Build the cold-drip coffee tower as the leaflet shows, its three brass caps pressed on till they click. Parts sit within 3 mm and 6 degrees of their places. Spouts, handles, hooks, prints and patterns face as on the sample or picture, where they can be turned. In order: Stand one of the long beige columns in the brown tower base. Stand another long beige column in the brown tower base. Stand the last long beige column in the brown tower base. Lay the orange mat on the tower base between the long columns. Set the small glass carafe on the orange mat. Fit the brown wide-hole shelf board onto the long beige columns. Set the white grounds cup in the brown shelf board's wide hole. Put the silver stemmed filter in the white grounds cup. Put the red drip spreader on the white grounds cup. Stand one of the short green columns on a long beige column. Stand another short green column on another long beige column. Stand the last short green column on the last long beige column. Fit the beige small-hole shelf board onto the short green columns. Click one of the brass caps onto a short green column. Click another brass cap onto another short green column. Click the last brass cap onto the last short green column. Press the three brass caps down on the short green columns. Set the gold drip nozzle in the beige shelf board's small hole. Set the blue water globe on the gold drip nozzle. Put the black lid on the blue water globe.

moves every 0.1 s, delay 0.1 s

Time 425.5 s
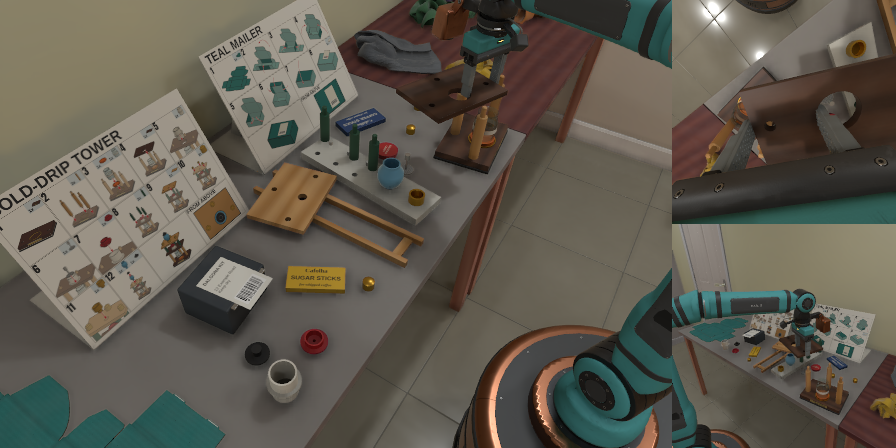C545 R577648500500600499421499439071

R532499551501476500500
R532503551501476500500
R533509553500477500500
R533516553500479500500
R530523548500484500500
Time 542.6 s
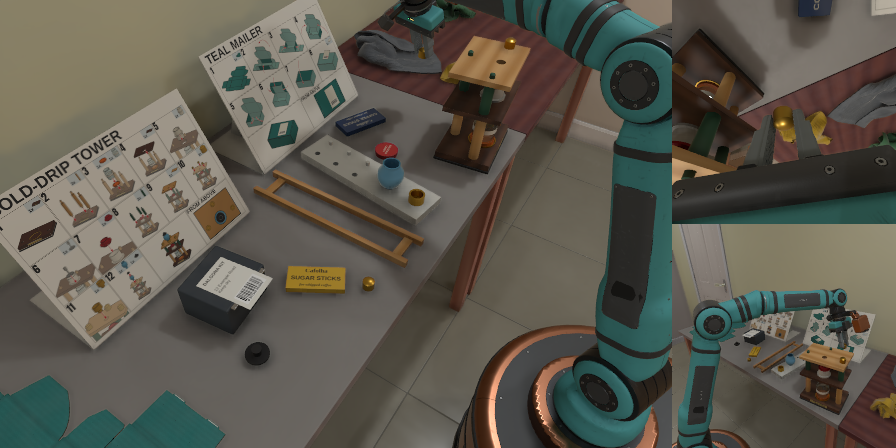C545 R553649543524594524429500570023

R525450459501476500500
R534459457500476501500
R540467456500476501500
R544478454500476500500
R546487452500477500500
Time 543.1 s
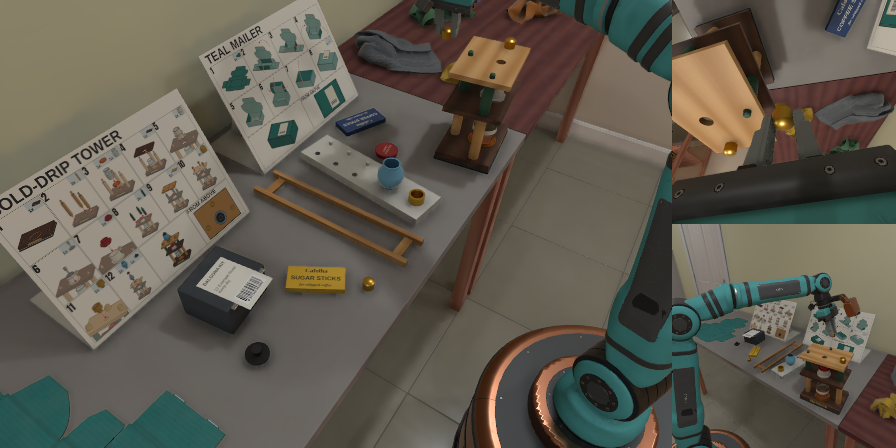C545 R564632527514594531409499542023

R544496449500478500500
R540504448500481500500
R531512453500485500500
R523517461500491500500
R513519474500495500500
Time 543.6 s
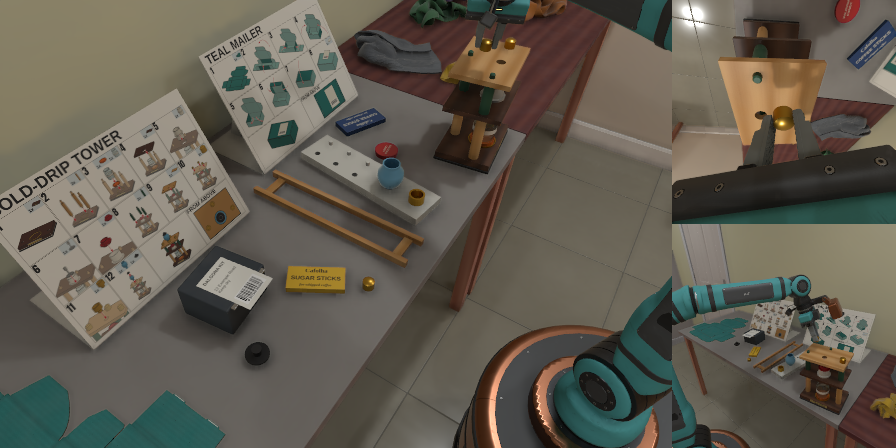C545 R580632507505594534401499516023

R507517485
R503511493
hold
hold
hold
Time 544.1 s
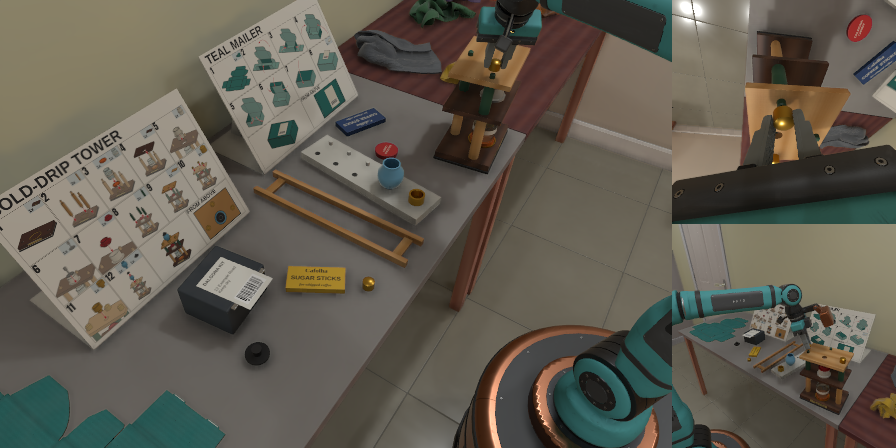C545 R582638502504594534401500513023

R500499499
R501501500
R501503500
R501505500
R501505499500500499500
R501505499
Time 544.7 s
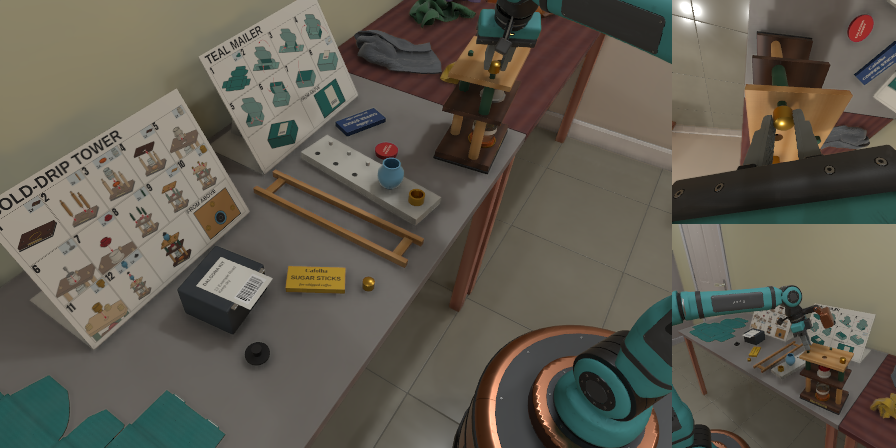C545 R582639503504594534401500513023

R500505499
R500506499
R500506499
R500506499
R500505499
